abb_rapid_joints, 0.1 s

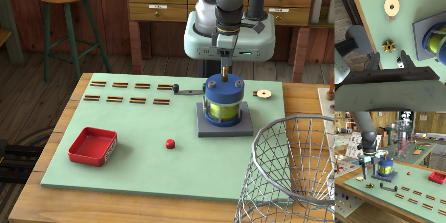R joints 17 13 28 125 -9 44 -67, 428 57 91, 1 0 -100, 99 -11 1, 60. Torso joints 436. Base. Camera 1685 81 855, -79 -13 -59, -14 99 -3
MoveAbsJ [16.7,13.4,27.8,124.6,-9.1,43.6,-66.7], vmax, fine, tool0;
g_MoveTo 59.8;
Set_torso [435.5];
Set_base [0.0,0.0,0.0];

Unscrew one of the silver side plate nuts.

MoveAbsJ [13.1,11.1,23.5,121.6,-6.2,48.2,-42.8], vmax, fine, tool0;
